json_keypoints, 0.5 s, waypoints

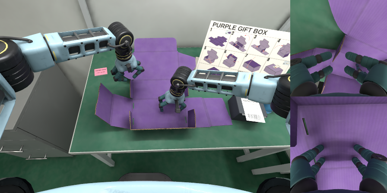R 463 -125 17, 0 4 -100, -1 100 4, 70, tips 19 -43 129, 19 43 129, -19 43 129, -19 -44 129. L 548 76 141, 6 -3 -100, 41 -91 5, 25, tips 19 21 109, 19 -21 109, -19 -21 109, -19 21 109. Base. Head 0 57. Camera 121 1 640, 54 0 -84, 0 -100 0
{"right": {"points": [463.0, -130.2, 136.9, 463.6, -170.3, 15.2, 462.5, -80.5, 18.8], "thumb": [18.6, -42.6, 129.3], "index": [18.6, 43.5, 129.1], "middle": [-18.6, 43.0, 129.1], "ring": [-18.6, -43.8, 129.3]}, "left": {"points": [540.5, 78.7, 260.8, 557.4, 54.8, 142.2, 538.9, 96.2, 140.0], "thumb": [18.9, 20.8, 108.6], "index": [18.6, -20.9, 109.3], "middle": [-18.6, -20.8, 108.6], "ring": [-18.6, 20.8, 108.9]}, "base": [0.0, 0.0, 0.000], "head": [0.002, 0.996]}

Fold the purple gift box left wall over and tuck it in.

{"right": {"points": [462.5, -132.7, 129.3, 463.1, -168.6, 6.6, 461.8, -80.8, 12.5], "thumb": [17.6, -41.5, 130.3], "index": [18.6, 43.1, 129.1], "middle": [-18.6, 43.6, 129.3], "ring": [-18.6, -39.1, 130.1]}, "left": {"points": [544.6, 68.3, 246.8, 564.7, 45.9, 128.5, 563.2, 90.9, 128.2], "thumb": [18.9, 20.3, 108.2], "index": [18.6, -20.8, 109.8], "middle": [-18.6, -20.5, 108.0], "ring": [-18.6, 20.5, 108.2]}, "base": [-0.1, 0.0, 0.000]}
